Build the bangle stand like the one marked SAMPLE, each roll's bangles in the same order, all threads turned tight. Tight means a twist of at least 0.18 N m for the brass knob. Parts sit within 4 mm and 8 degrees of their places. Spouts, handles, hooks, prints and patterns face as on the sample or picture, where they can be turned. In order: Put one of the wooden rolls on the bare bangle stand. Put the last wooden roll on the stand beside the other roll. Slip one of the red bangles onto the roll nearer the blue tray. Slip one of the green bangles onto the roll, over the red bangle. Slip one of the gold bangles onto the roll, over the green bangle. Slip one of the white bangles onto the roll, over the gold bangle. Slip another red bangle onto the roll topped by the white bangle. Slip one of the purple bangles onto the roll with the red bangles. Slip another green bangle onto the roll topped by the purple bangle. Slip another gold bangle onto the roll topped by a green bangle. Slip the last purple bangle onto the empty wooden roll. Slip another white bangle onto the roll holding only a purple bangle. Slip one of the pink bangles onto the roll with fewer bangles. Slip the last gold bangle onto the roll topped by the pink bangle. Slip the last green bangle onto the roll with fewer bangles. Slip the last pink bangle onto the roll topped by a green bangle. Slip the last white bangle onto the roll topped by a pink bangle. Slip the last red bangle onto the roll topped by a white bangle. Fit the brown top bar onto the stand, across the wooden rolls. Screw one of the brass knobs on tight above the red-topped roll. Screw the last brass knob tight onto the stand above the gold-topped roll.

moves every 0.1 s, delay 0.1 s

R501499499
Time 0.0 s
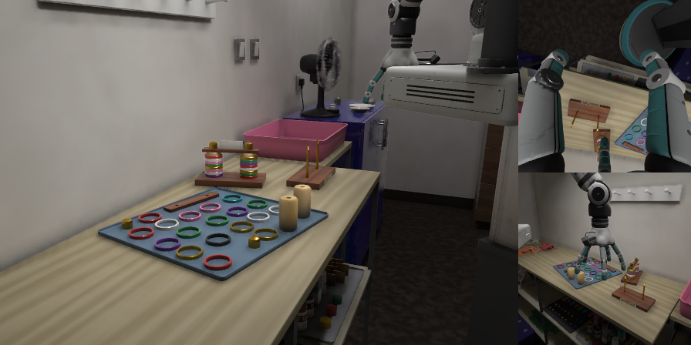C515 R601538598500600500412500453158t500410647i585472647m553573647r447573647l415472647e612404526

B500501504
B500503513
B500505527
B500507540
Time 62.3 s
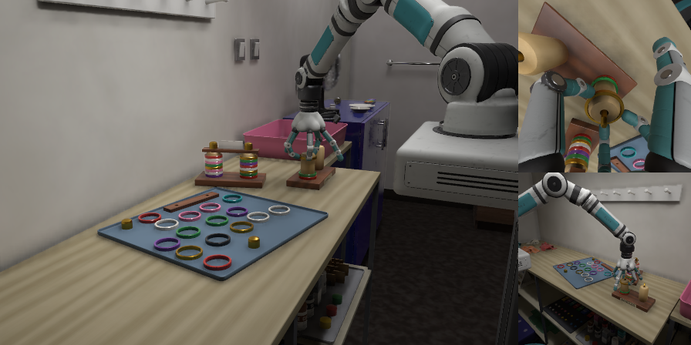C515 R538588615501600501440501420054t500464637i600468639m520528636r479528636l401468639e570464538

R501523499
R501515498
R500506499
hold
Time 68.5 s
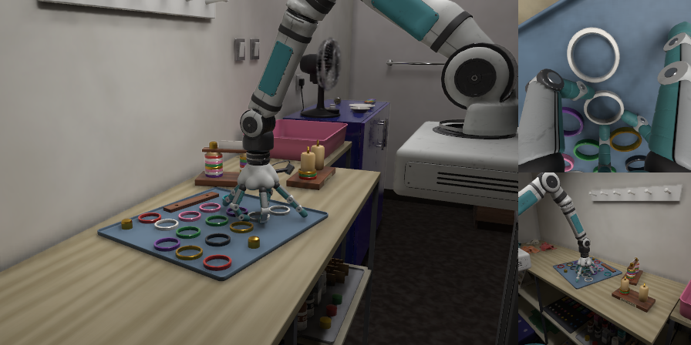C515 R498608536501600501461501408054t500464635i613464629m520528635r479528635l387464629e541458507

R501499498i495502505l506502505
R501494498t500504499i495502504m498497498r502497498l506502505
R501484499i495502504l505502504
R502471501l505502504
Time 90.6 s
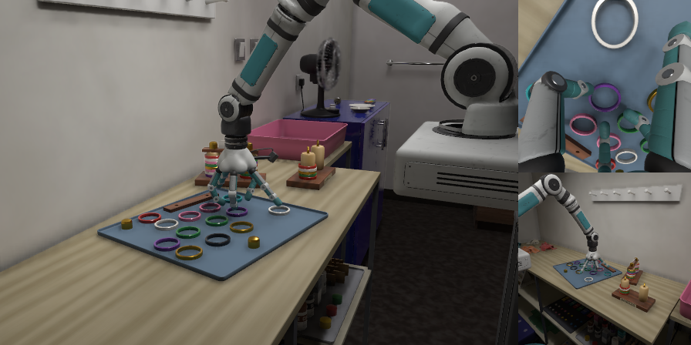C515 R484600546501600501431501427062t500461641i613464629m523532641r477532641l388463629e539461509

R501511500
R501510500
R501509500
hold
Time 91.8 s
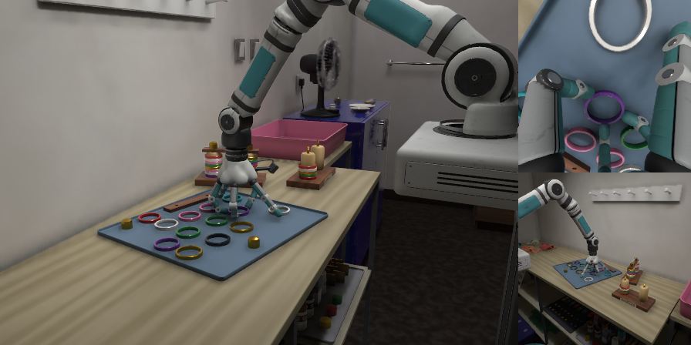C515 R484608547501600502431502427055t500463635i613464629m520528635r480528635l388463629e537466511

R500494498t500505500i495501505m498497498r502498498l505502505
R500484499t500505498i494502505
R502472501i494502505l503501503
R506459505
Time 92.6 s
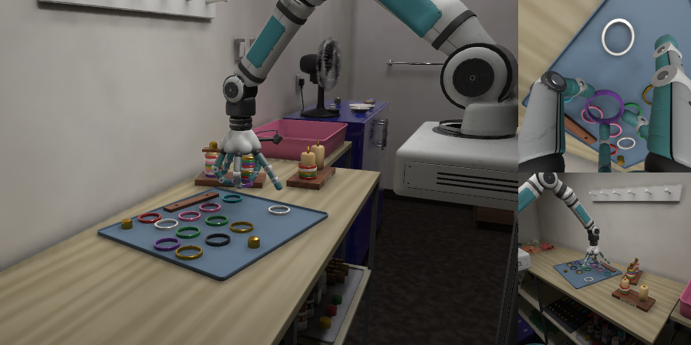C515 R488586551500600501431501427054t500464637i602467638m520528635r480528635l395466636e547452507

R529471537
R532477540
R533482541
R534486542500499500500
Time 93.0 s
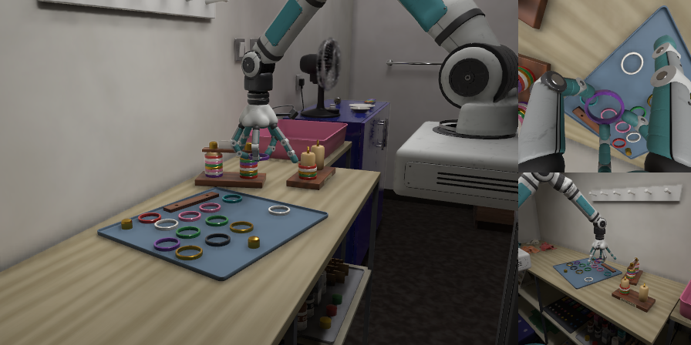C515 R500573566500600501431501427054t500464637i601467639m520528635r480528635l396466637e557447511

R534489542
R534491543
R534493543
R535495543
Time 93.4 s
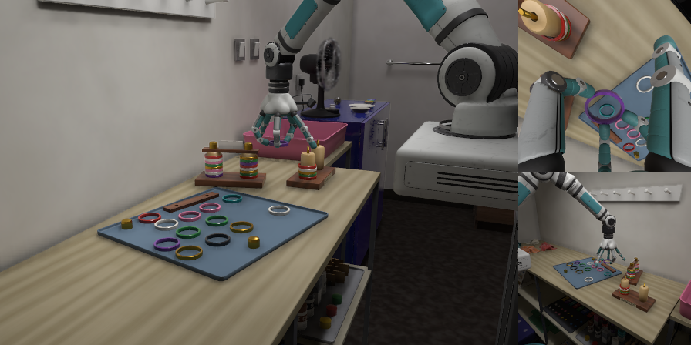C515 R514568585500600500432500427054t500464637i601467639m520528635r480528635l396466637e564447517

R535497543
R534499543
R533501541
R528507534
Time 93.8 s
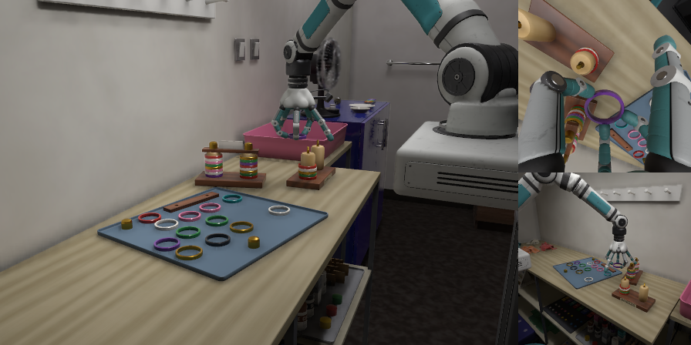C515 R529567603500600500432500427054t500464637i601467639m520528635r480528635l396466637e570451526

R521513524
R511514513
R504511504
R501505499
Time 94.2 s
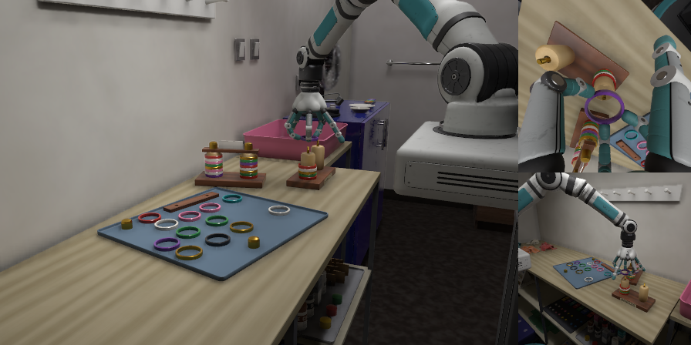C515 R539572615500600500432500427054t500464637i601467639m520528635r480528635l396466637e573458534

hold
R500499499
R500499499
hold
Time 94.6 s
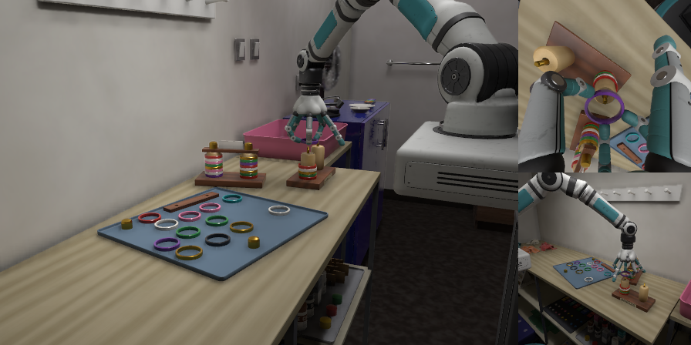C515 R539573615500600500432501427054t500464637i601467639m520528635r480528635l396466637e573458534

hold
R500499498
hold
R500498498
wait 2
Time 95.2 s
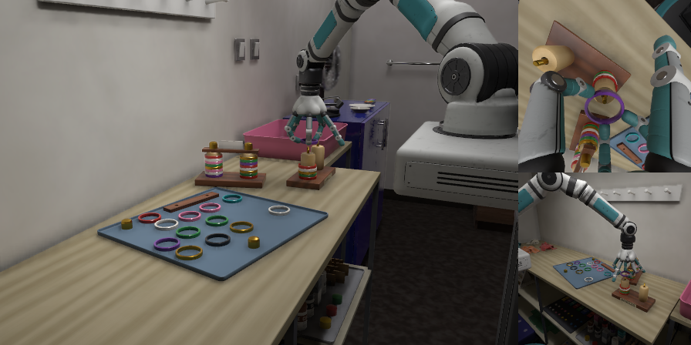C515 R538573615500600501432501427054t500464637i601467639m520528635r480528635l396466637e572458534

hold
hold
R500500499
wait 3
R500506499
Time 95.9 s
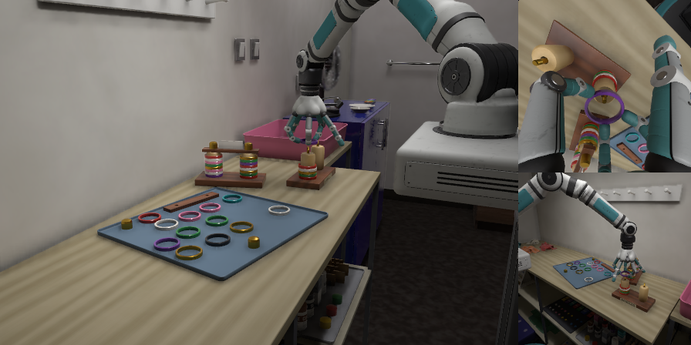C515 R538574615500600500432501427054t500464637i601467639m520528635r480528635l396466637e572458534

R500515499
R500523499
R500526499
R500526498
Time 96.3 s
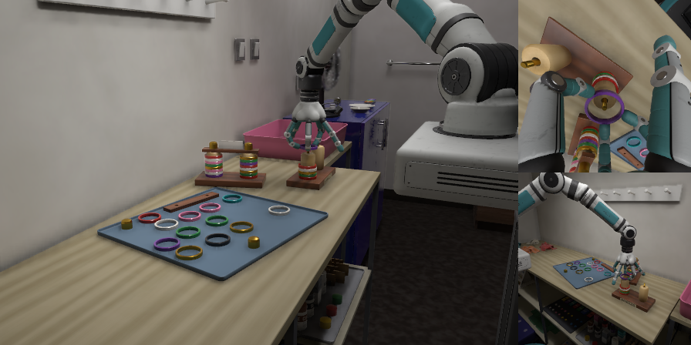C515 R538580615500600500432501427054t500464637i601467639m520528635r480528635l396466637e571461536

R500522499
R501515499
R501510499
hold
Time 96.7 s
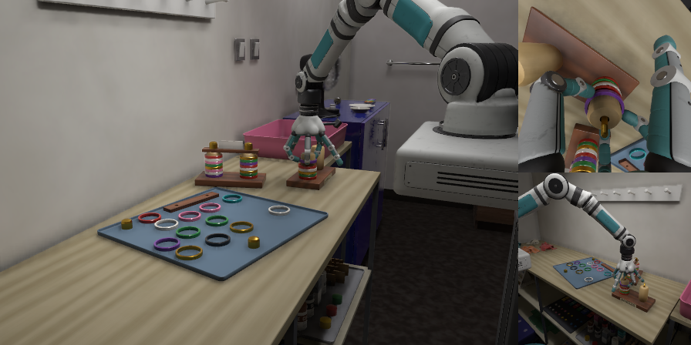C515 R538590615500600500432500427054t500464637i601467639m520528635r480528635l396466637e570466539

hold
hold
hold
R501500498t500502499m499499500r501499500l499500500
R501501499t500499500m500499500r500499500
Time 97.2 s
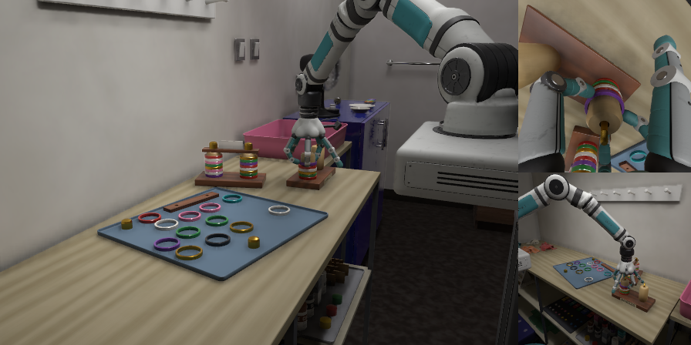C515 R538591615500600501432501427054t500464637i601467639m520528635r480528635l396466637e570467539

R500499499t500499501m500500501r500500501
R500496499m501501501r499501501l500500501
R500487499t500499502m501501502r499501502l502500502
R500476498t500499502m501501502r499502502l501500501
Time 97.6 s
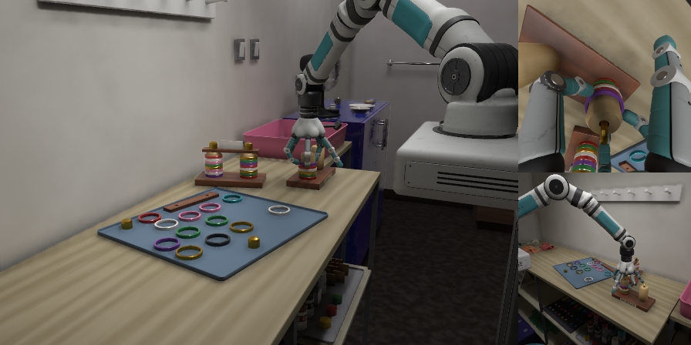C515 R538590615500600500432501427057t500462639i601467639m521529636r479528636l395466636e570467539

R497463494t500498502i502499498m502503504r498503504l498499499
R492457487t500500501i507498495m501502503l494498495
R483463476t500501500i509497493
R475474466500499499500t500501500i508498494r500500501
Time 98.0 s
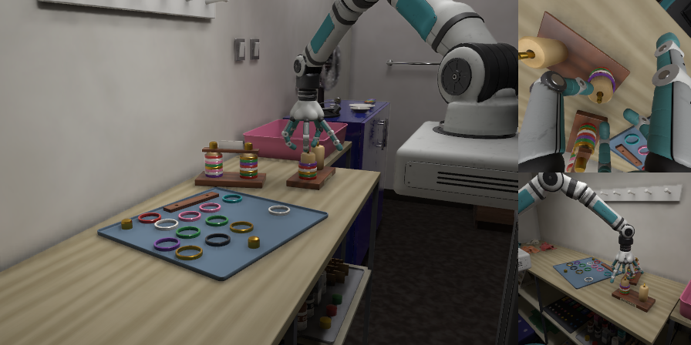C515 R535575611500600501432501427062t500460641i606465635m523532640r477532640l393465635e571459534

R470485460500498499500i505499496l496499496
R469491458500498500500i503499497l496499496
R469495458500498501500
R469497458499498500500
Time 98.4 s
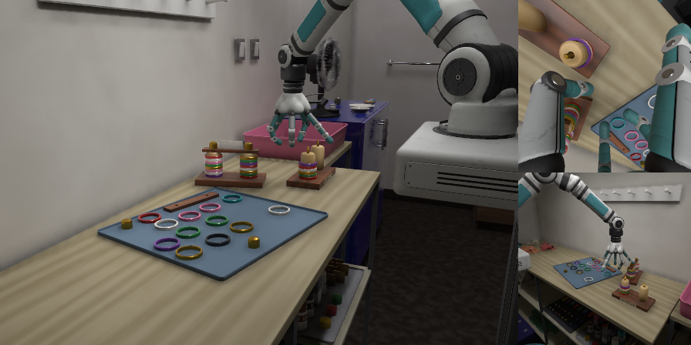C515 R524570597501600501433502425062t500461641i611464631m523532640r477531641l391465633e567450523

R469499458499498500500
R469500458500498500500
R470500458500498501500
R470501458499498501500
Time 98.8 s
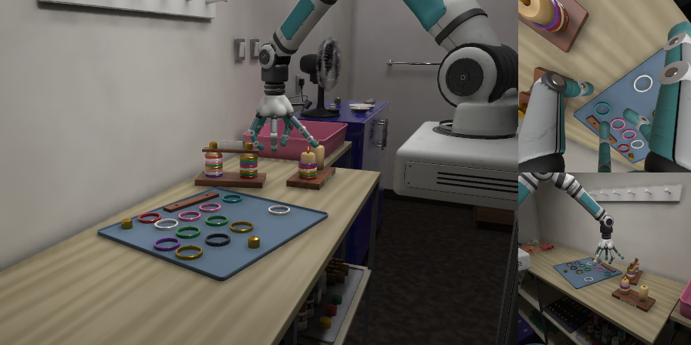C515 R508569576501600501436502423062t500461641i613463629m523532640r477531641l391465633e562446515

R469503458499498500500
R469505458500498500500
R469507459500498500500
R470509459499498501500
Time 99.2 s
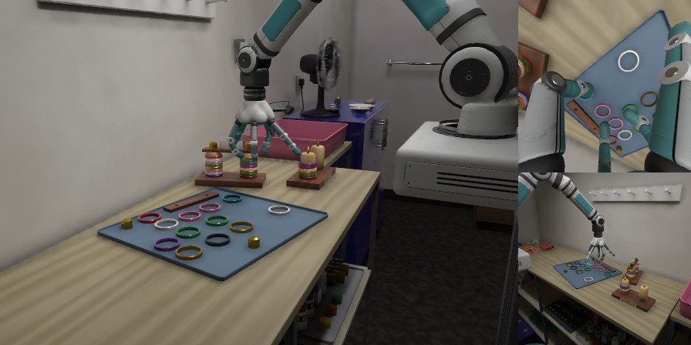C515 R494571558501600501438502421062t500461641i613463629m523532640r477531641l391465633e556445507

R471513460499498501500
R472516461500498500500
R473521463500498500500
R475526466500498501500
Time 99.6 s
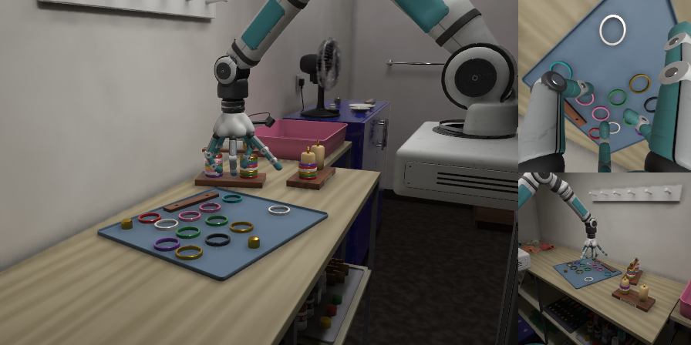C515 R481578541501600501441502419062t500461641i613463629m523532640r477531641l391465633e548448501

R479532472499498501500
R485536479
R492533488
R497526495
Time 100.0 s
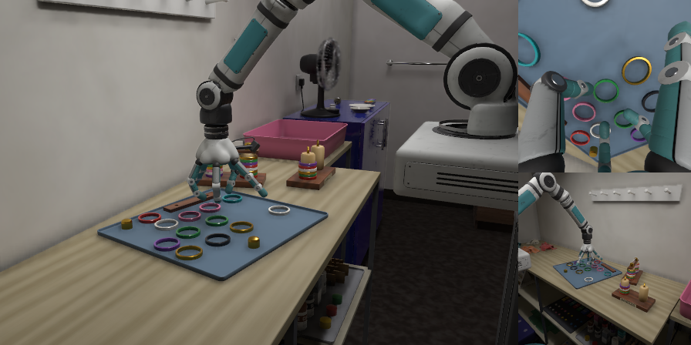C515 R472592530501600501442501418062t500461641i613463629m523532640r477531641l391465632e538456499

R500517499
R501510500
R502504500
hold
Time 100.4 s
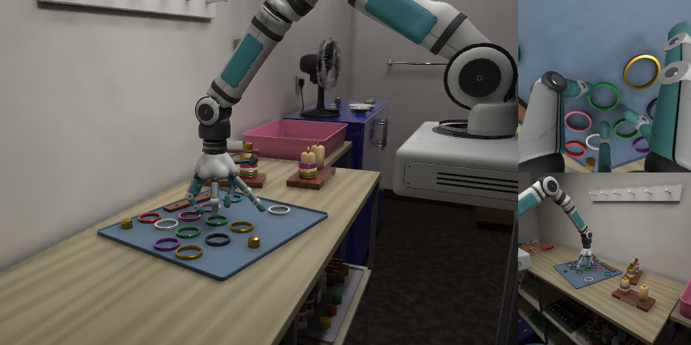C515 R471599529501600500442501418062t500461641i613463629m523532640r477531641l391465632e534461500

R501499501
hold
R501500501
R501505500
R501510501
R501512501
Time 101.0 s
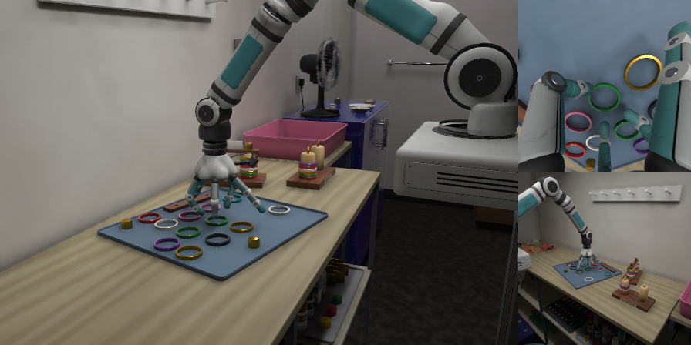C515 R471601529501600500442501418062t500461641i613463629m523532640r477531641l391465632e533462500

R501511501
R501510500
R501508500
R501504500
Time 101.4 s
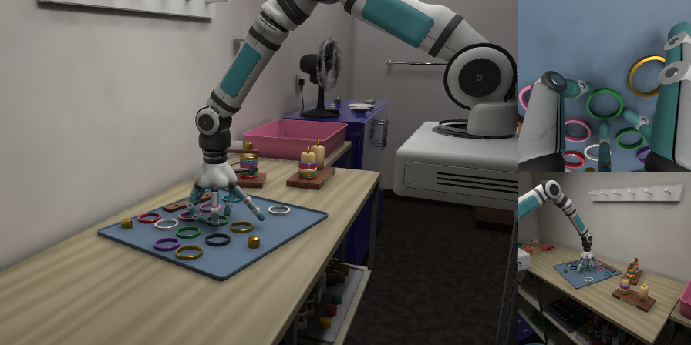C515 R471606530501600500442501418062t500461641i613463629m523532640r477531641l391465632e531466501

hold
hold
R501504500t500504496m498497496r502497496
R501505500t500507492m496494492r504494492
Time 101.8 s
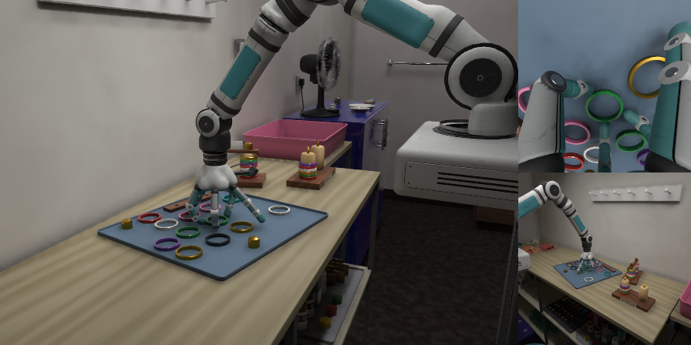C515 R471606529500600501442501418062t500461640i613463629m523531640r477531640l391465632e531466501

R501506500t500511493m497496494r504495494
R501504500t500505498m500500501r500500501
Rt500501503i498501502m499499501r501499501l498499498
Ri495502505m498498501r501498501l501500500
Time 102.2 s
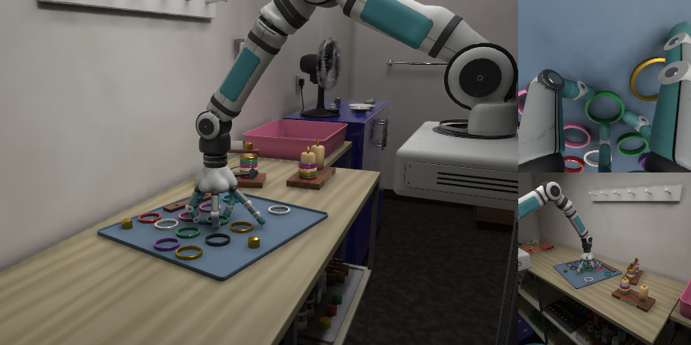C515 R471608530501600501442501418055t500464636i613463629m521529636r480529636l391465633e531467502

R501499499i494502505l502501501
R501494499i495502504l502501501
R501484499t500504498i496501503m498497497r502497497
R502472501i495502504l498499498
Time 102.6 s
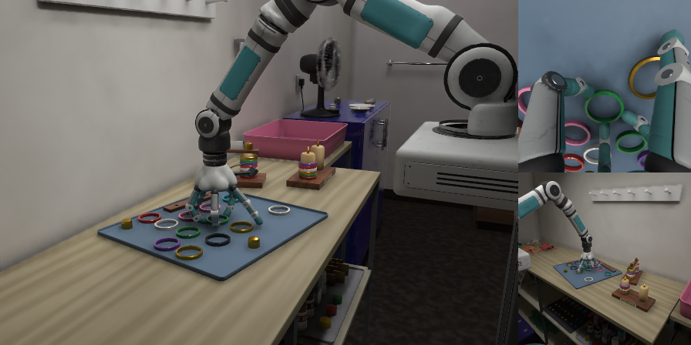C515 R471606529501600501442501418055t500463639i606466635m521528637r479528637l397467638e531466501

R506459506
R510452512
R515452519
R521457526
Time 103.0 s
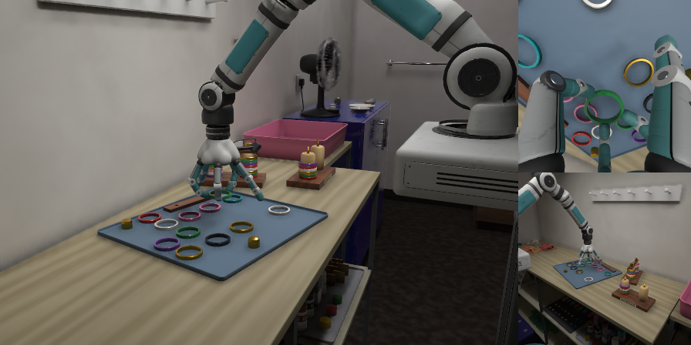C515 R474588533500600501442501418054t500464637i602467638m521528635r480528635l398467639e538456500

R526464533
R529470537
R531475539i499500500m498498500r501498500l496499497
R532479540
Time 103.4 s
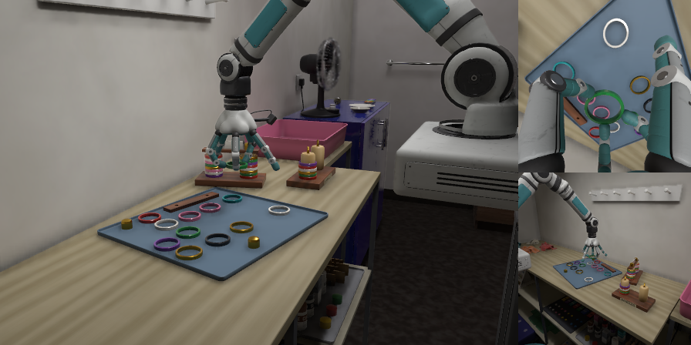C515 R485574547500600500442500418054t500464637i602467639m521528635r480528635l398467639e549447502

R533483541i499500501
R533486542
R534489543
R534491543t500504499i501500499m499498499
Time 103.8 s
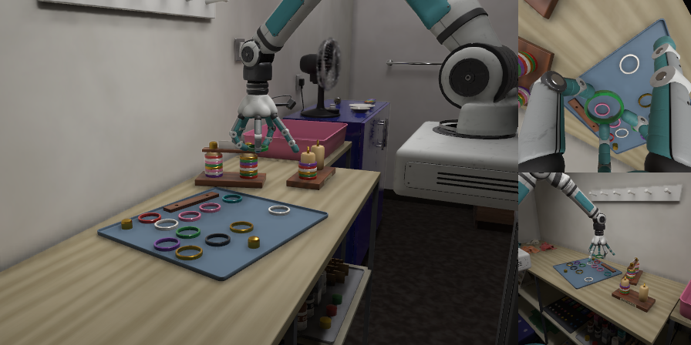C515 R499567565500600500442500418054t500464637i601467639m520528636r479528636l396466637e558444507

R534492542
R534494542
R534495543t500504498i499500500
R534497543
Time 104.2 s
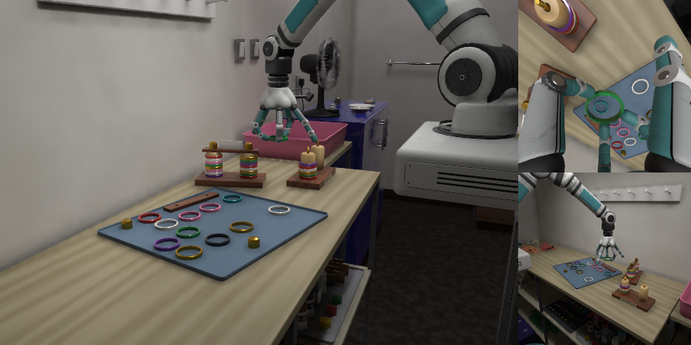C515 R514564584500600500442500418054t500464637i602467638m520528636r479528636l396466637e564445515

R534497543
R534499542
R534502542
R532507540
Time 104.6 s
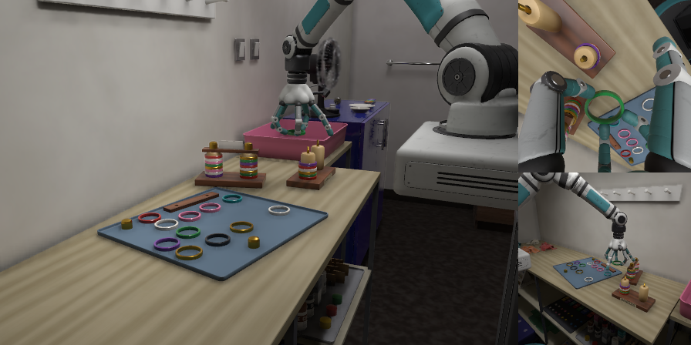C515 R529564602500600500442500418054t500464637i600468639m521528636r479528636l396466637e570449523

R525515531
R517521520
R508519509501499500500
R503512502
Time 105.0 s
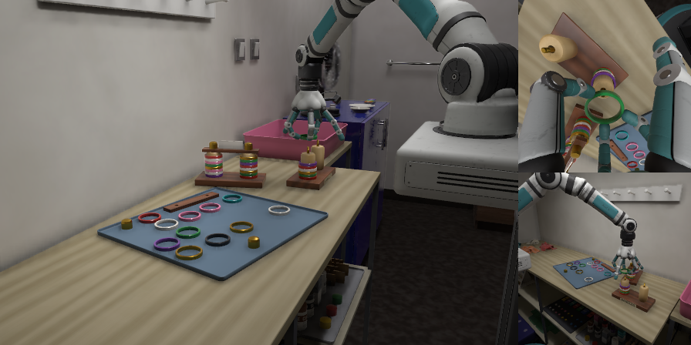C515 R538571615500600500443500418054t500464637i600468639m521528636r479528636l396466637e573457533

R500505499501500500500
R500501498
hold
hold
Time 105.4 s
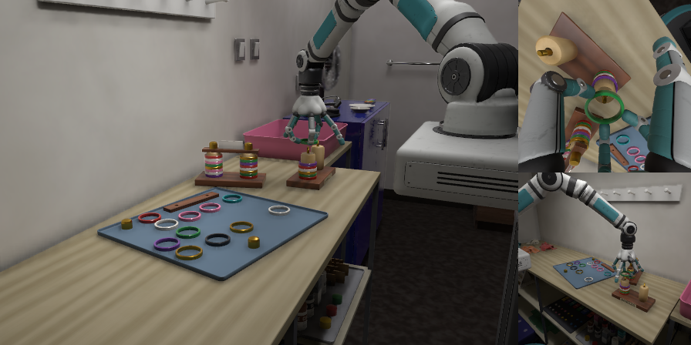C515 R538573615500600501443501418054t500464637i600468639m521528636r479528636l396466637e572458534

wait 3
R500510498
R500521498
R500528499
R500528499
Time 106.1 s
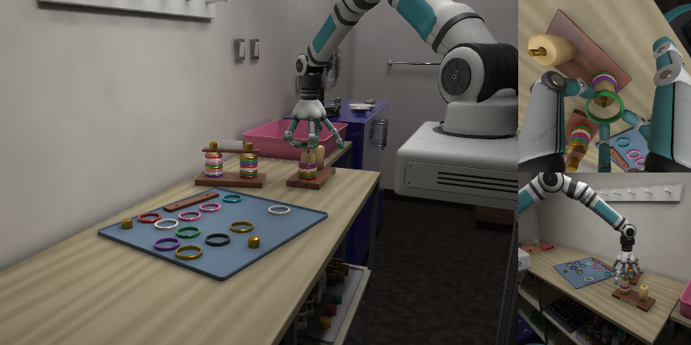C515 R538578614500600500443501418054t500464637i600468639m521528636r479528636l396466637e572460535

R501523499
R501514499
R501505499
hold
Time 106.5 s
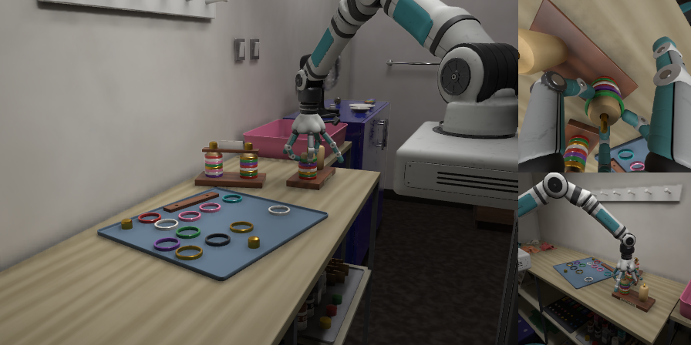C515 R538588615500600500443501418054t500464637i600468639m521528636r479528636l396466637e570465538

hold
R500499499
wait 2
R501499499t500502499m499499499r501499499l499500499
R501500499t500499500m500499500r500499500l499500500
Rt500499501m500500501r500500501
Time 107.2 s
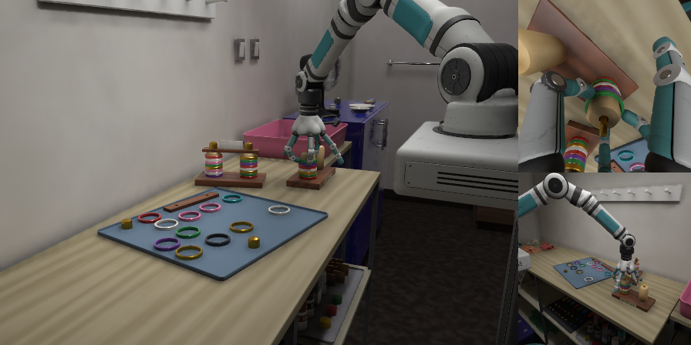C515 R538589615500600501443501418055t500464637i600468639m521529636r479529636l397467638e570466539

R500496499m501501502r499501502
R500485499t500499502l499500500
R499473497t500499502m501502502r499501502
R495464488500501500500t500498502i504499497m501502503r499502503l498499498
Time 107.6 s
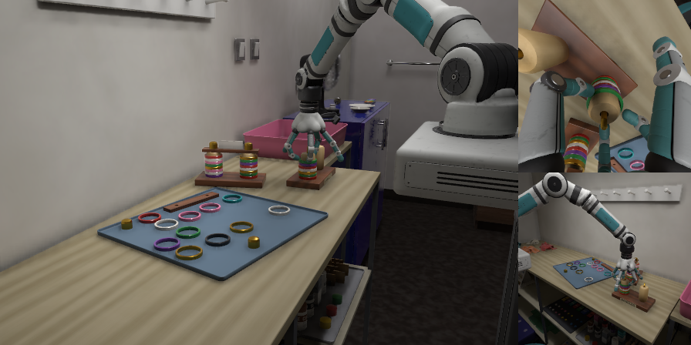C515 R538585615500600501443501418058t500462639i600468639m522530638r478530638l395466636e570464538

R489460476500502500500t500499502i508497494l495498496
R483468463500504500500i508497494l493497494
R478479455500507500500i507498495
R476489451500510500500i505498496l494498495
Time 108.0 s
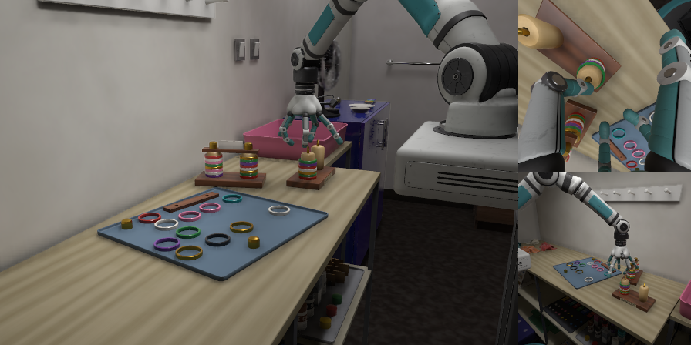C515 R532571603500600501439501421062t500461641i607465633m523532640r477532640l392465634e571453528

R475494450500511500500i504499497
R475497450499511500500l497499497
R475499450499511500500i501500499
R475500450499511500500
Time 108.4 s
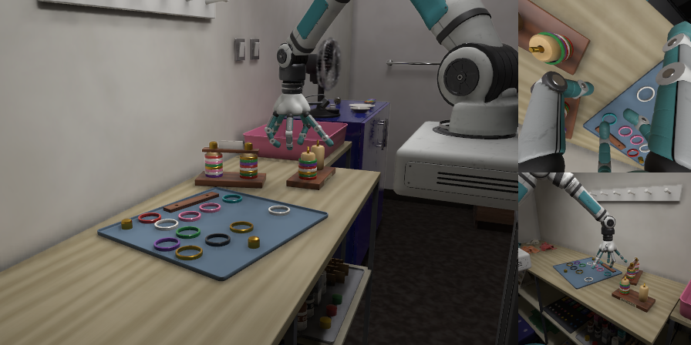C515 R521569582501600501427501432062t500461641i613463629m523532640r477532640l389464631e568445516

R475501450499511500500l497499497
R476502450500511500500i503499497
R476504450500511500500
R476506450499511501500
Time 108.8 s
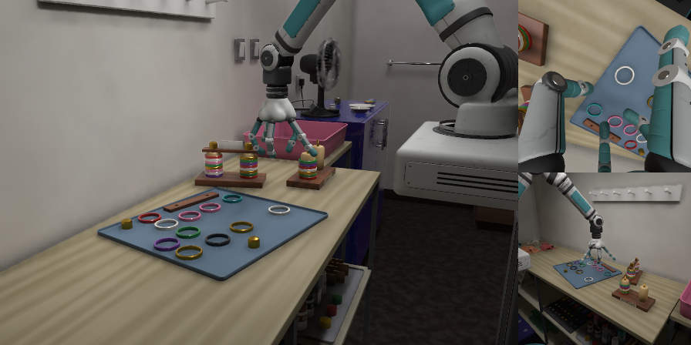C515 R509570560501600501417502445062t500461641i611464631m523532640r477532640l389464631e564440507

R476508451499511501500
R476510452500511501500i502499498
R476514453500511500500
R477520455499511500500i501500499
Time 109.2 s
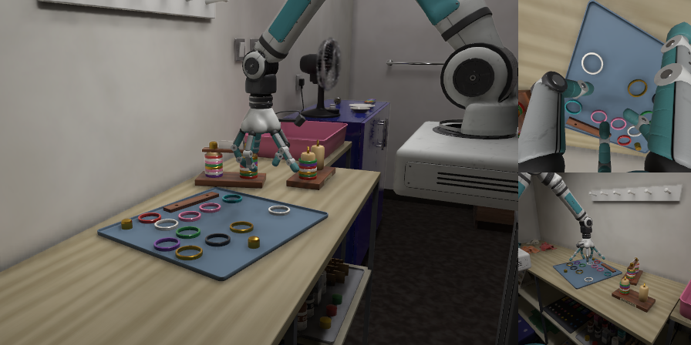C515 R498574539501600501408501460062t500461641i612463630m523532640r477532640l388464630e559440499

R479526457499511500500
R483533463499509501500
R487537471499506501500
R492536483
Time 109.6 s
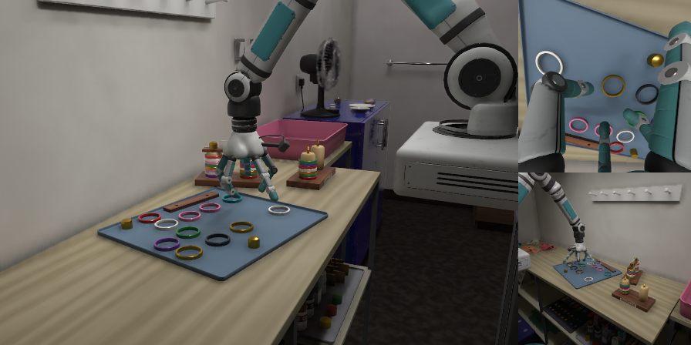C515 R489587522501600501404502473062t500461641i613464629m523532640r477532640l388464630e549444494

R497530493
R500520498500500501500
R501511500
R502504500
